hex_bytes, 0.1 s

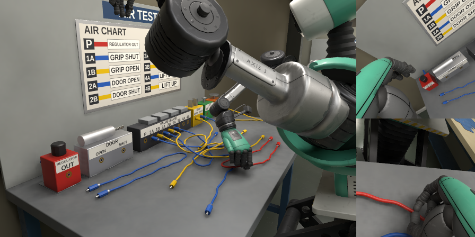R 216 395 799, 11 99 4, 35 0 -94, 0, tips 18 39 106, 19 53 109, 7 45 63, -10 43 56, -22 42 51. L -81 -83 655, 0 100 0, 83 0 -56, 96, tips 15 12 123, 21 -106 124, 4 -106 125, -13 -107 122, -28 -104 102. Base. Camera 404, 0 27 96, 100 0 0

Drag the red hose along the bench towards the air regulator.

800800800800800800CD87F37198417E68F48418007FD8298008008297FF80081C800800800800800800000800800800800800800800800800800800800800800800800800800
